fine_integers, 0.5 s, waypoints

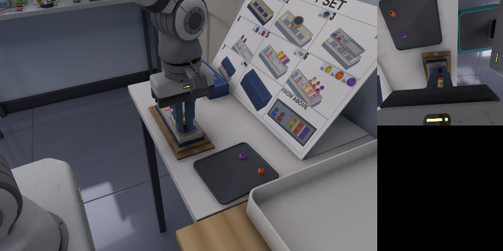R 411 78 56, 0 0 -100, -100 6 0, 11. Camera 225 -323 417, 34 69 -64, 89 -46 -2
41140,7753,5629,-21524,22811,-9,1069

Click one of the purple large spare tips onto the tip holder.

41125,7761,5105,-21537,22817,-1,407
